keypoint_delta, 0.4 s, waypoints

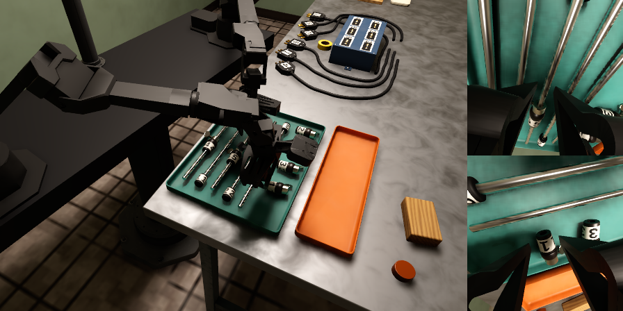R 91 544 457, 27 96 6, 37 -16 91, 38. L 45 547 614, -5 98 -21, 90 -5 -43, 22. Camera 587, 2 72 70, 100 -2 0

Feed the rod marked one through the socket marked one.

R505522502500501499499501499 L498473505507501511499496483
